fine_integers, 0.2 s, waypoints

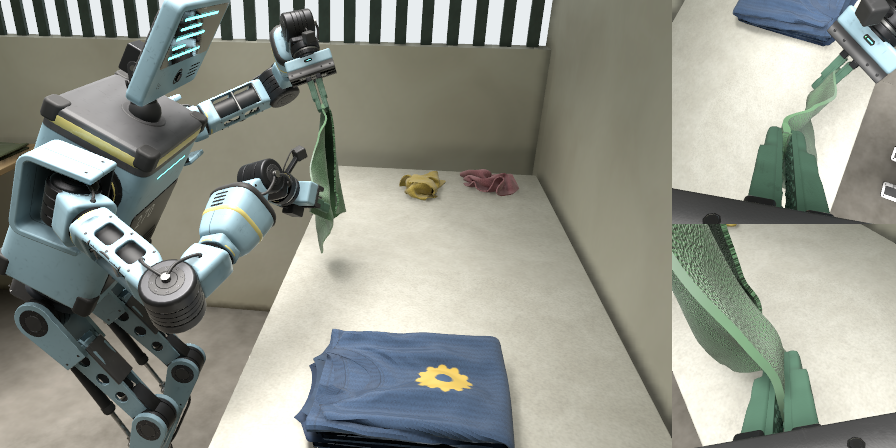R 528 -21 1032, 50 67 -55, 86 -46 22, 3. L 510 107 1235, 35 -48 -80, -93 -18 -30, 5. Base. Camera 710 -1223 1540, -11 90 -41, 99 13 0
52849,-2141,103153,-20834,-14267,-12856,327,51033,10662,123522,21278,-19245,9324,487,0,0,0

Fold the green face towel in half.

52370,-4248,104223,-21490,-15954,-11740,28,50979,11153,122408,20979,-18917,9631,0,-5,16,0
